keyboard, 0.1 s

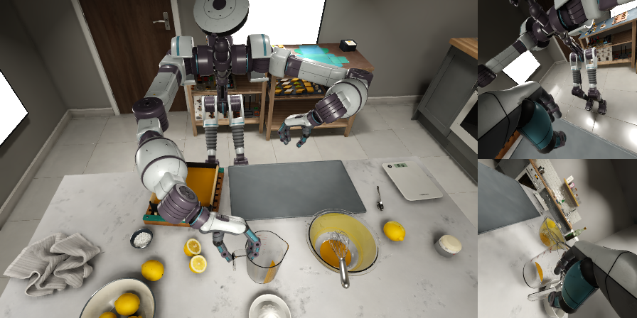R 0 769 382, 23 89 -39, 97 -18 15, 43, tips 21 30 153, 30 91 154, 6 94 154. L 234 734 868, -1 100 1, 82 1 -57, 31, tips 21 -32 153, 30 -83 155, 6 -83 154. Base. Camera 913, 0 70 72, 100 0 0

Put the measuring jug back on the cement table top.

R> a2 f3 s2 x15 L> x1
